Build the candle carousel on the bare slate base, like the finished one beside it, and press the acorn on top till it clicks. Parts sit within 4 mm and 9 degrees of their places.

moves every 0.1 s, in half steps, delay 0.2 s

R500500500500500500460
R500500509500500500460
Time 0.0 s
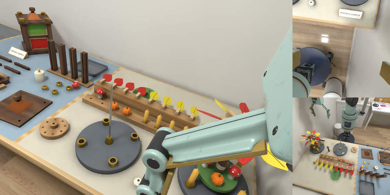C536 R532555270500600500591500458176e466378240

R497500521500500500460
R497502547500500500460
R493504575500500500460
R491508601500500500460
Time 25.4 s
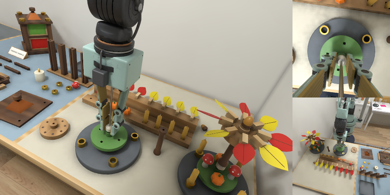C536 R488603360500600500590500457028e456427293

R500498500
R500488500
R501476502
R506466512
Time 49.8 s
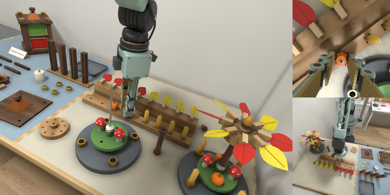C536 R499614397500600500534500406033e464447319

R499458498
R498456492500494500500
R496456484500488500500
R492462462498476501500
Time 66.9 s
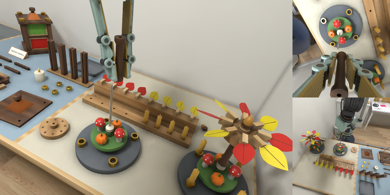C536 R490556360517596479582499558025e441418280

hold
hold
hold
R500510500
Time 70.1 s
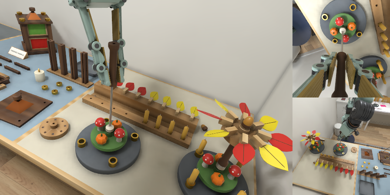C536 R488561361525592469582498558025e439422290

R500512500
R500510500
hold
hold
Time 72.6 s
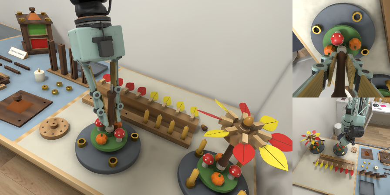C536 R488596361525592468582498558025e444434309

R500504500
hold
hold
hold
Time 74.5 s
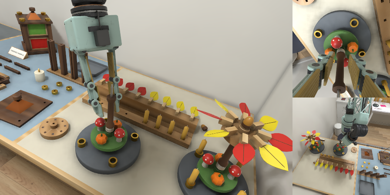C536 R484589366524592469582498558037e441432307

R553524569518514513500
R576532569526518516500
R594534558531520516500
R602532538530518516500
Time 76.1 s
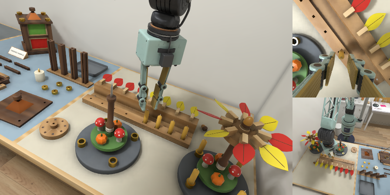C536 R518599388500600500594500534032e471441308

R501542502
R500546500
R500540500
R500526500
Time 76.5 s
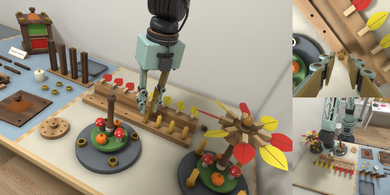C536 R518605388500600500594500534032e473445311

hold
hold
hold
R500500500500500500477
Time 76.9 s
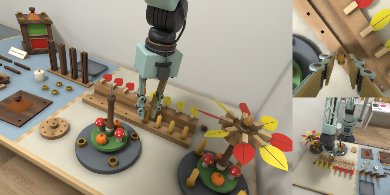C536 R518610388500600500594500534032e474446313

hold
hold
hold
hold
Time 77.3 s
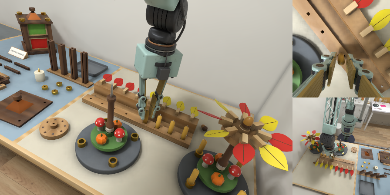C536 R518610388500600500594500534016e474446313

hold
R500494500
R500484500
R500468500
R500454500
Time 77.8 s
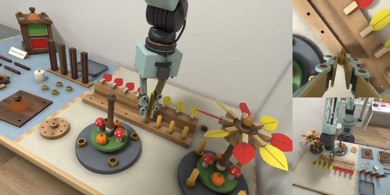C536 R518608388500600500594500534015e473445312

R490450498
R475458495
R446468487
R416474480
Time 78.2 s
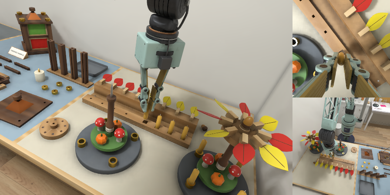C536 R517600388500600500594500534015e471442309

R393480476
R391482475
R404484479
R422488483
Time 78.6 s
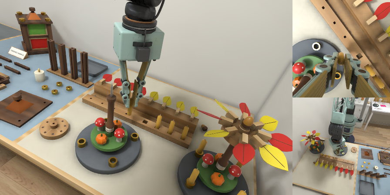C536 R499595384502600501594498534015e461434303

R444492488
R464496491
R482496496
R493500499
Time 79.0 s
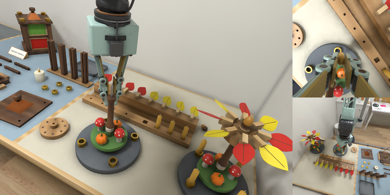C536 R484593380501600500594499534015e451429299

hold
R500500500
hold
R500504500
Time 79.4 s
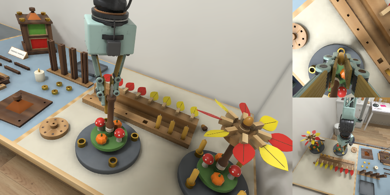C536 R483593380500600500594500534015e451429299

R500516500
R500530500
R498540501
R497540499
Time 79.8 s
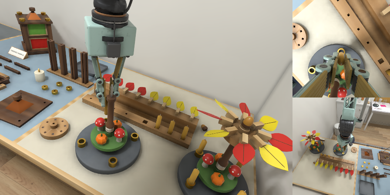C536 R483595380500600500594500534015e451430301

R499534498
R500526500
R500522500
R500520500
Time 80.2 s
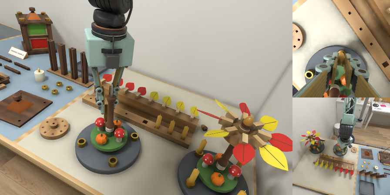C536 R482603380500600500594500534015e453433304

R500520500
R500516500
hold
hold
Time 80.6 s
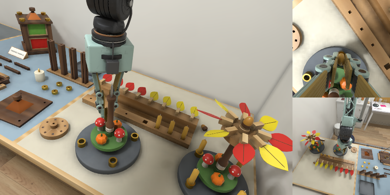C536 R482605380500600500594500534015e453434306

R500504500
R500500500500500500512
hold
hold
hold
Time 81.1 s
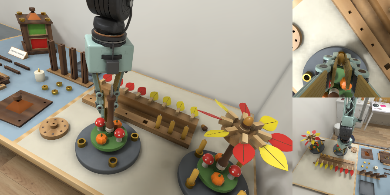C536 R483605380500600500594500534015e453434306

R500496500
R500486500
R500474500
R500454500
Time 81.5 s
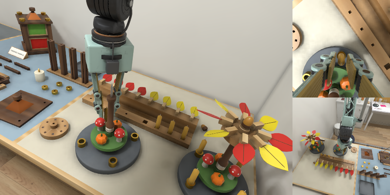C536 R483605380500600500594500534027e453433305

R504440500500500500505
R521444501
R542464503
R574482505
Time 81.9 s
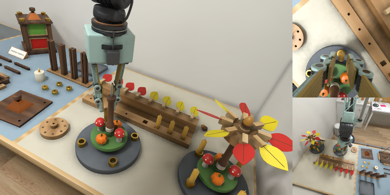C536 R483597380500600500594500534028e451430301

R600490507
R618506507
R621518508
R614524507
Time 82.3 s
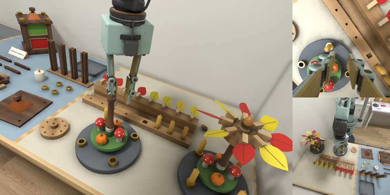C536 R496591381500600500594500534032e458431299

R599528506
R579526505
R562524502
R541516502
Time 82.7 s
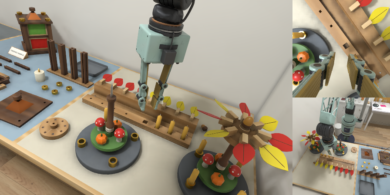C536 R521596383498600500594502534032e474440304

R525512501
R512506501
R503502501
hold
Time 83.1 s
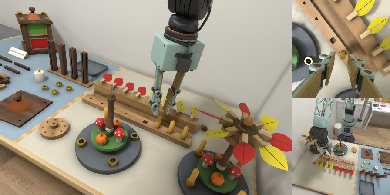C536 R529599383499600500594501534032e478442305

hold
R500512500
R500526500
R500542500
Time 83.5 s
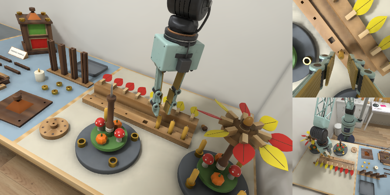C536 R529599383500600500594500534032e477442305

R500546500
R500540500
R499524498500500500477
R499510498
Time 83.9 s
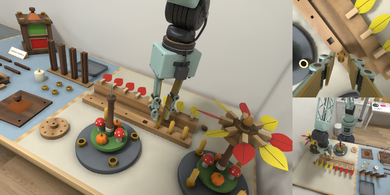C536 R529607383500600500594500534032e480446309

R500504500
hold
hold
hold
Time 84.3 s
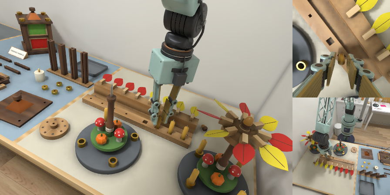C536 R529610383500600500594500534016e480447310

R500498500
R500488500
R500474500
R500458500
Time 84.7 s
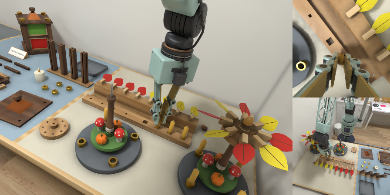C536 R529609383500600500594500534015e480447310

R497450499
R482448500500502500500
R462452499500504500500
R430454499500506500500
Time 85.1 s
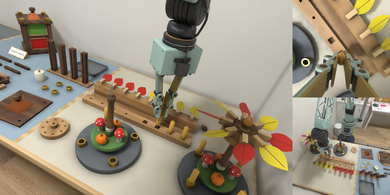C536 R528599383500600500594500534015e477442305

R404450497498510501500
R385446498498512501500
R380444498498512501500
R377444497497512504500
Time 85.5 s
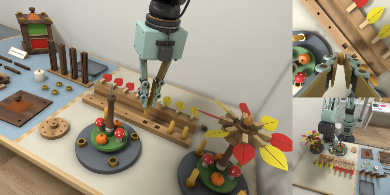C536 R510589383502600501596498527015e464433300

R378448494498512505500
R388458487498512505500
R401474474498510505500
R418502449498510505500
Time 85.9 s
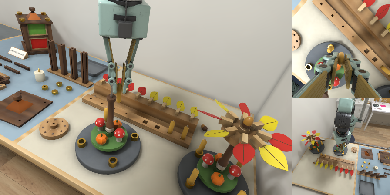C536 R486579381502600501598497519015e448424292

R434528428498510505500
R452548414500510504500
R469556413499508503500
R483550426
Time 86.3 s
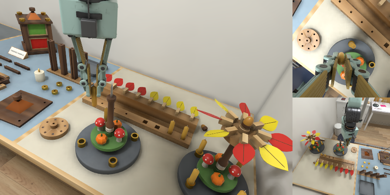C536 R471583368501600501599499512015e442419284

R488540441496504502500
R492528462
R494518476
hold
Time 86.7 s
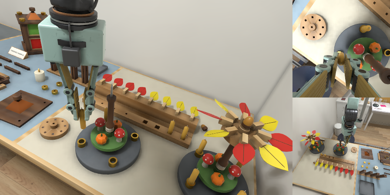C536 R469591356501600501600499509015e441418281

hold
R500500500
hold
R500502500
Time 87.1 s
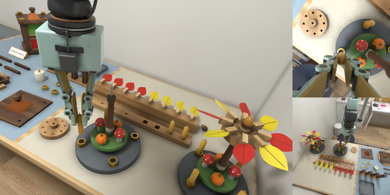C536 R468592354500600500600500509015e442418282

R500512500
R500522500
R500536500
R500540500
R500538500
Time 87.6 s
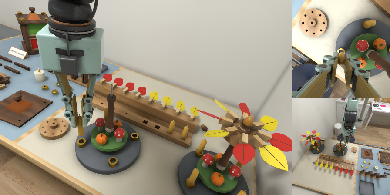C536 R468595354500600500600500509015e443420285

R500530500
R500524500
R500522500
R500520500
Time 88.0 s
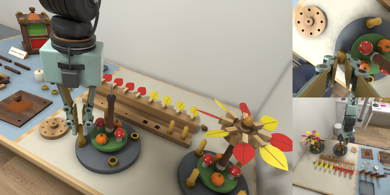C536 R468603354500600500600500509015e445423290

R500518500
R500512500
hold
hold
